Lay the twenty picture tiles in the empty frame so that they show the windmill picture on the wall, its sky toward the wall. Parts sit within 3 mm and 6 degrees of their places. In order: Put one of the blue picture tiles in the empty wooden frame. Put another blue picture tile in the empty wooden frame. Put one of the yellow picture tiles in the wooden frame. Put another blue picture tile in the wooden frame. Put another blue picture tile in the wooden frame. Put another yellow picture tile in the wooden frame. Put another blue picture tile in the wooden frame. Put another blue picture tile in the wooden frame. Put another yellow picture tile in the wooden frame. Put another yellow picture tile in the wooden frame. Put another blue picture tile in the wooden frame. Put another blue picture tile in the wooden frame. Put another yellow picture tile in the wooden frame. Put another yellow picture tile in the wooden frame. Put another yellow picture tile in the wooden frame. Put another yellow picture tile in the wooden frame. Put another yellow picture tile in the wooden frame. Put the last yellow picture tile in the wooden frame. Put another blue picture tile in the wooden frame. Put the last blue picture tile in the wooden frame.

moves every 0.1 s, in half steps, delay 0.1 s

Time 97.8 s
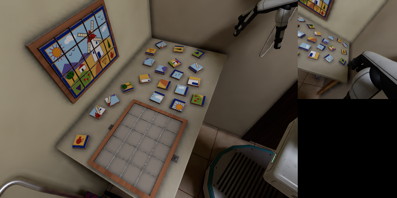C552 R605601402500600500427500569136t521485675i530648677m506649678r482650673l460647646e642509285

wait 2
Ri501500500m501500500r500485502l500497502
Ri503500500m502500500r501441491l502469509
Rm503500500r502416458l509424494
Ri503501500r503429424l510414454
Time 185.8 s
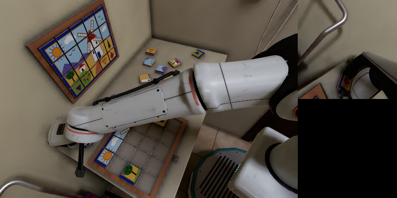C552 R421643312498596526400495508047t521533676i534603678m509599677r486557589l470556580e551543291

R527502499498500499500t500498500i500501500m500502500r500500502l500500502
R519502503491500498500t500498500i500501500m500503501
R509502505481500497500t500498500i500502500m500504501
R504502508477500496500t500497500i500502500m500504501
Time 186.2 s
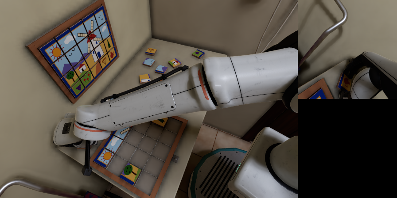C552 R425644312498598522400496508051t520530676i534604678m509601677r486557591l470556582e555541291

R504502508475500495500t500495500i500504500m500505500
R504502508474500497500t501495500m500504500
R504502508477500496500t501502501i500497500m500502501r500500503l500499503
R502502504486500499500m500501501
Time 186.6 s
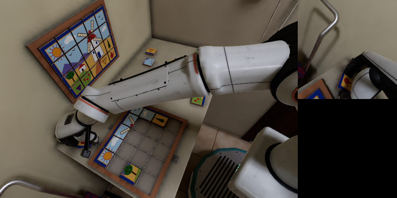C552 R425644313500600504400499508059t520526676i534607678m509607677r486557591l470556582e554542296

hold
Rt501505500i500495500
Rt501505500i500495500
hold
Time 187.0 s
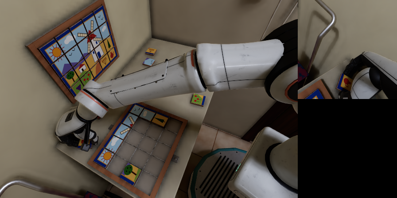C552 R425644312500600500400500508055t520528677i534602678m509607678r486557594l470555585e553543297

Ri500499499m500497499r500500499l501500499
Rt502511498i499496499m500494499r500500496l501501497
Rt502518497i499493499m499492498l501501496
Ri499492499r500500496l501501496
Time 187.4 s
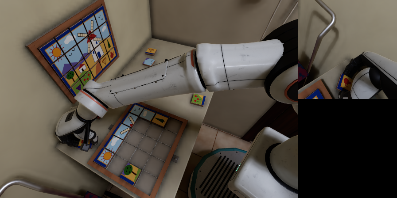C552 R425644312500600500400500508052t520529677i534601678m509605677r486557593l470556584e553543297

R503494500t502518496i499490498m500493498r500500496l501501496
R503484500r500500496
R502470501m500492498r499500496l500500497
R504460501t502517497i499489498r499501496l500500497
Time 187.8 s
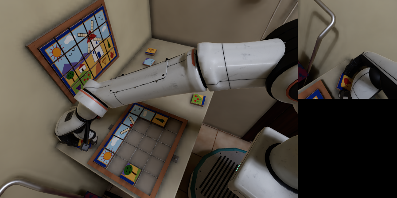C552 R425643312500600500400500508050t520531676i534601678m509604677r486557587l471557578e554542297

R512466502500496500500
R520476504500494500500r500501496l500501497
R532476508500490500500
R542472509500484500500
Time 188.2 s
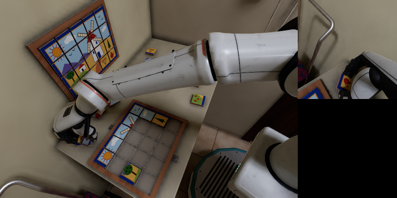C552 R428636313500600500400500505050t520531676i534601678m509603677r486558583l469558575e557539297

R550480508500482500500t502518496i499490498m500494498r500502498l500501498
R555494509498482499500
R556498510498480499500
R558498512498480499500r499502499
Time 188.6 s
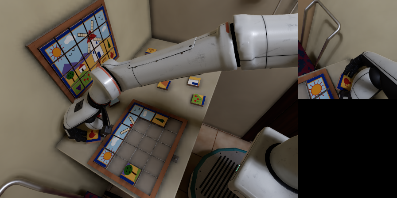C552 R439633315499600500400499491049t520531676i534601678m509603677r486559580l469559573e565534298

R558498512498480499500
R561500511500478497500
R564498514500476497500
R567498514500476497500
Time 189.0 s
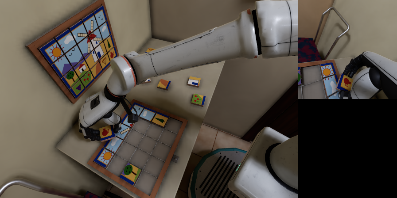C552 R450633316499600501403499477049t520531676i534601678m509603677r486561580l469559572e572530300

R569498513498476499500
R572498513498474499500
R577498514500472497500
R583498516500470497500
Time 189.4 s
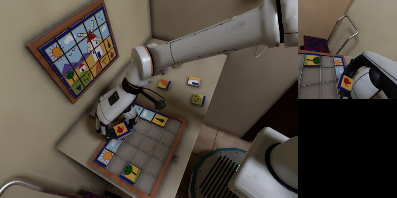C552 R466633319498600501410499457049t520531676i534601678m509603677r486561580l469559572e580526301

R587498517498468496500
R590500517498468496500
R594500518498466496500
R597500518499466494500
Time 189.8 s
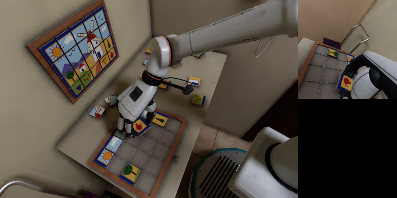C552 R485633322498600500422499437049t520531676i534601678m509603677r486561580l469559572e587524301

R598498519501464496500
R597500518501464496500
R587506517499468494500
R574510514498474493500
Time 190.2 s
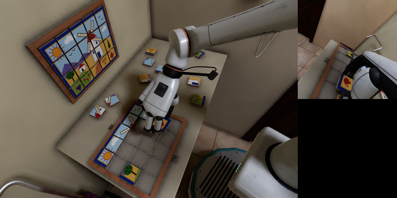C552 R505633325498600501442499419049t520531676i534601678m509603677r486561580l469559572e594522300

R554512511499482494500
R533510507499488494500
R517504504
R507502501500498497500
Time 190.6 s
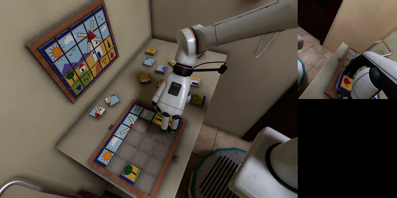C552 R515635327499600500452500412049t520531676i534601678m509603677r486561580l469559572e596522301

hold
R500498500
R500500500501502498500
R498512499507508495500
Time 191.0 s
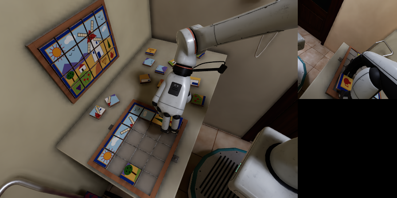C552 R515636327500600500452500412049t520531676i534601678m509603677r486561580l469559572e596522301

R495522496511512493500t501514498i499493499m500495499
R497520495509508495500t500505500i500497500m500498500
R501514496507502498500t500499500i500501500m500501500
R503506500t500499500i500501500m500501500
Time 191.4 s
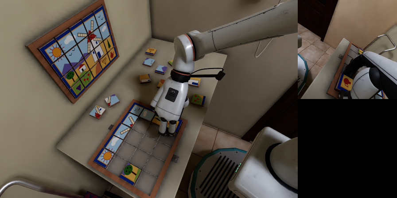C552 R514640327505600506447508415051t520530677i534601678m509604678r486561580l469559572e595522300

Rt500498500i500502500m500502500
R501498498500500500500t500498500i500503500m500503500
Rt500497500i500504500r500499502l500499502
Rt501498500m500501500r500498506l501496504
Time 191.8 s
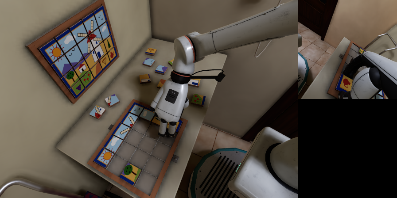C552 R514641327505600507447509416056t520528677i534604678m509606677r486561580l469559572e595522300

R502498501i499502500r500498505l501498507
R502496501t501498500i499503500m500501500l501499506
R503480503496500502500t500496500i500505500m500504501r500500503l501500503
R503466505492500506500t500496500i500504500l501500502
